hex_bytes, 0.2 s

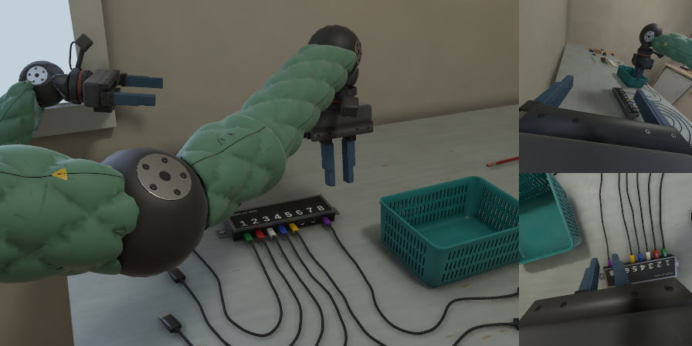R 140 453 827, 9 97 -23, -94 0 -35, 24. L -204 371 1020, 100 7 4, 4 -7 -100, 110. Camera 1377, 0 47 88, 100 -1 0

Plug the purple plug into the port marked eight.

8438017AD800800801C858008028027FF800800000
